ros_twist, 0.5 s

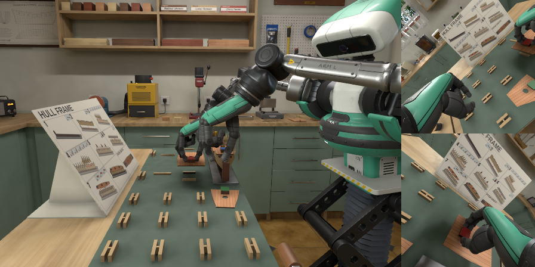R 551 -74 86, 1 -1 -100, 100 -5 1, 19, tips 15 29 124, 24 63 126, 6 64 125, -10 40 59, -21 40 54. L 507 216 172, 0 0 -100, -98 22 0, 4, tips 16 -33 124, 16 -60 125, 7 -44 74, -10 -40 66, -21 -39 59. Base. Camera 597 786 335, -9 -98 -19, -100 9 1

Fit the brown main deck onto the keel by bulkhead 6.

right_twist: {linear: {x: -0.110, y: -0.124, z: 0.094}, angular: {x: 0.03, y: 0.01, z: -0.02}}
right_gripper: {position: 0.005}
right_thumb: {thumb_x: 0.000, thumb_y: 0.000, thumb_z: 0.000}
right_index: {index_x: 0.000, index_y: 0.000, index_z: 0.000}
right_middle: {middle_x: 0.000, middle_y: 0.000, middle_z: 0.000}
right_ring: {ring_x: 0.000, ring_y: 0.000, ring_z: 0.000}
right_little: {little_x: -0.001, little_y: 0.002, little_z: -0.004}
left_twist: {linear: {x: 0.000, y: 0.000, z: 0.000}, angular: {x: 0.00, y: 0.00, z: 0.00}}
left_gripper: {position: 0.004}
left_thumb: {thumb_x: 0.000, thumb_y: 0.000, thumb_z: 0.000}
left_index: {index_x: 0.000, index_y: 0.000, index_z: 0.000}
left_middle: {middle_x: 0.000, middle_y: 0.000, middle_z: 0.000}
left_ring: {ring_x: 0.000, ring_y: 0.000, ring_z: 0.000}
left_little: {little_x: 0.000, little_y: 0.000, little_z: 0.000}
cmd_vel: {linear: {x: 0.000, y: 0.000}, angular: {z: 0.000}}
